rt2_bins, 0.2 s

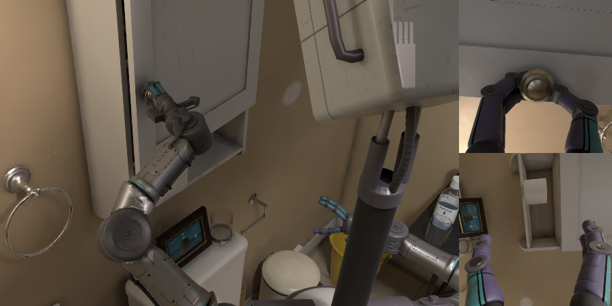R 401 -72 50, 42 91 0, 0 0 100, 83, tips 0 -50 96, 8 49 97, -8 49 97. L 425 325 373, 85 52 0, 0 0 -100, 10, tips 0 14 95, 8 -9 96, -8 -5 94. Camera -551 258 937, 80 -9 -59, -7 -100 5

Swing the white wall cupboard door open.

0 128 128 128 128 128 128 0 128 128 128 128 128 128 128 128 128 113 106 128 129 127 133 255 128 129 129 128 127 128 128 128 128
